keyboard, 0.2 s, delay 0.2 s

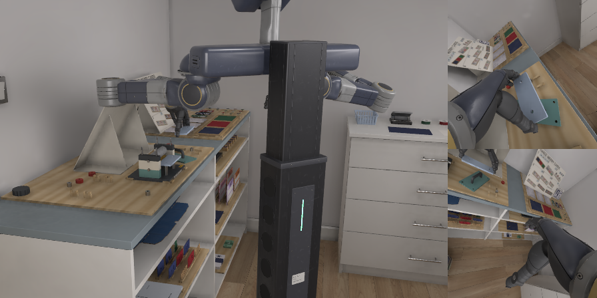R 238 359 1872, 0 100 -1, -74 1 67, 96, tips 15 -25 115, 21 119 116, 4 119 117, -13 120 113, -28 116 93. L -166 443 1839, 6 100 2, -21 4 -98, 96, tips 15 17 120, 22 -114 120, 5 -113 121, -12 -107 122, -28 -103 103. Base. Camera 569, 0 27 96, 100 -1 0

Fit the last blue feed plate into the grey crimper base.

L> f1 thumb 0 2 0 middle -1 0 1
